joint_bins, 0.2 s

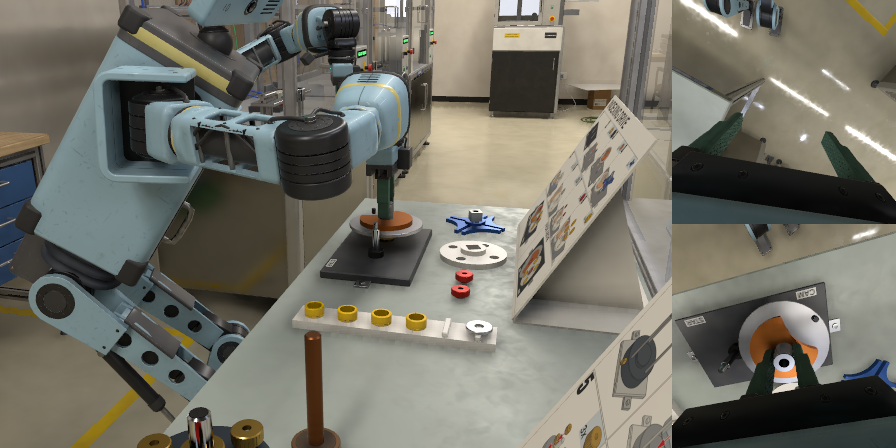R joints 120 48 -79 118 -88 99 -90, 457 -205 74, 1 0 -100, 33 94 0, 26. L joints 150 59 -94 124 -68 98 -114, 407 261 176, 0 1 -100, 0 100 1, 110. Torso joints 310. Base. Camera 310 -1318 422, 5 95 -32, 100 -5 -1

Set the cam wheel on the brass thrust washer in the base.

122 129 125 129 121 124 128 32 128 128 128 128 128 128 128 255 128 128 128 128
